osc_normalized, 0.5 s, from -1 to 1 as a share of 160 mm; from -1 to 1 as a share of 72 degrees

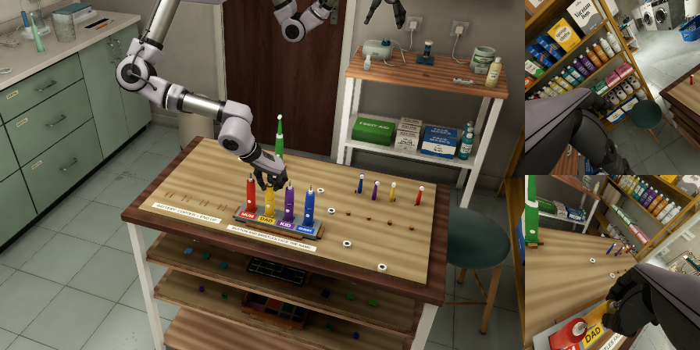R 326 -380 146, -1 0 -100, 84 55 -1, 18, tips 14 30 124, 22 64 125, 5 63 125, -11 40 59, -27 38 53. L 520 278 461, 0 0 -100, -100 0 0, 96, tips 15 12 123, 26 -105 124, 5 -106 125, -16 -106 122, -40 -102 103. Base. Camera 679 -1402 953, -28 77 -58, 94 35 0

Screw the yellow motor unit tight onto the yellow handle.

[0.008, 0.004, -0.002, 0.002, -0.003, -0.713, 0.93, 0.000, 0.000, 0.000, 0.000, 0.000, 0.000, 0.000, 0.000, 0.000, -0.001, 0.008, -0.009, -0.003, 0.010, -0.017, 0.000, 0.000, 0.000, 0.000, 0.000, 0.000, -1.00, 0.000, 0.000, 0.000, 0.000, 0.000, 0.000, 0.000, 0.000, 0.000, 0.000, 0.000, 0.000, 0.000, 0.000, 0.000, 0.000, 0.000, 0.000]
